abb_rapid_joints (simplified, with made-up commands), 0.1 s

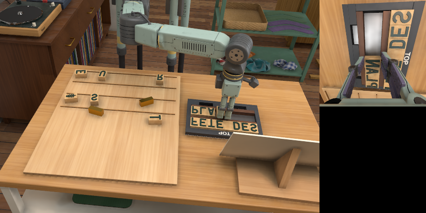R joints -15 100 -89 70 -76 96 -16, 597 476 49, -9 -2 -100, 97 22 -9, 44. Torso joints 617. Base. Camera 1447 511 728, -73 -23 -64, -33 94 3
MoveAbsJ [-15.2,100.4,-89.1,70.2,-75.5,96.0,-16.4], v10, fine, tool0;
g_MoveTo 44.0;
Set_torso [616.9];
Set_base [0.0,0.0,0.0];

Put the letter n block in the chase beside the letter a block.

MoveAbsJ [-13.4,101.2,-90.2,76.3,-78.6,93.0,-12.8], v300, fine, tool0;
g_MoveTo 38.3;
Set_base [0.1,0.0,0.0];
